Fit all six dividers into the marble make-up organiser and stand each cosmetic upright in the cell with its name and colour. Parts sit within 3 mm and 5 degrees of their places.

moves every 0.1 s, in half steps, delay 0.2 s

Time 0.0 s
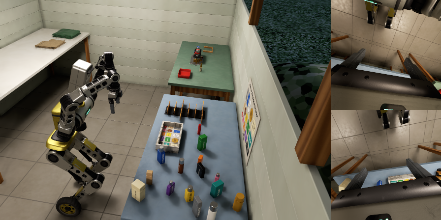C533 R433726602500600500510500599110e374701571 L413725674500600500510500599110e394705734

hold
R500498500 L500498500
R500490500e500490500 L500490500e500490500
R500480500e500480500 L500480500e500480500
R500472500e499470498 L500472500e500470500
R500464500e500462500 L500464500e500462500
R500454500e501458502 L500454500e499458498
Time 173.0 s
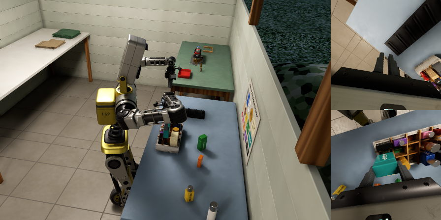C533 R515758593500600500517500599059e525684525 L521750724500600500536500407013e449703729

R500560500
R500542500
R500526500
R500512500
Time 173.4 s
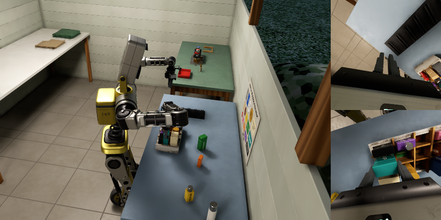C533 R515772593500600500517500599059e528691528 L521750724500600500536500407013e449703729

hold
hold
R500500500
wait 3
R500500500500500500510
R500502500500500500507
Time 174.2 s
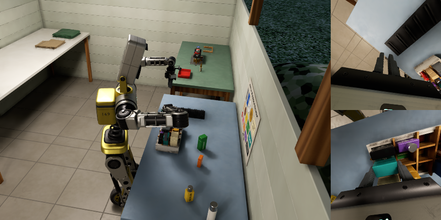C533 R515774593500600500517500599059e528692528 L521750724500600500536500407013e449703729

hold
hold
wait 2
R500494500
R500480500
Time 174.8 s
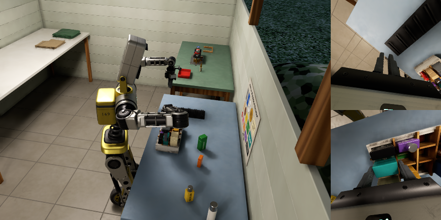C533 R515774593500600500517500598066e528692528 L521750724500600500536500407013e449703729

R506462500500502500500
R519440500500508500500
R544434499500518500500
R576456499500530500500
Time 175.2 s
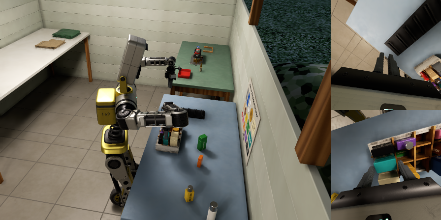C533 R517766593500600500520500598066e526688526 L521750724500600500536500407013e449703729

R604480500500540500500
R619494501498546501500e504502511
R623502501500550500500
R625506501500550500500
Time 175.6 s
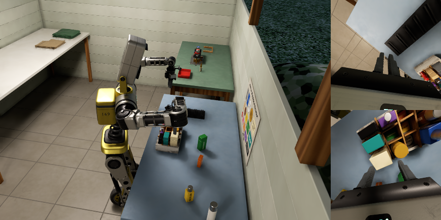C533 R537760593499600500546501589066e526687525 L521750724500600500536500407013e449703729

R623508500500548500500
R614508500499544498500
R597506500499538498500
R568506502499528498500
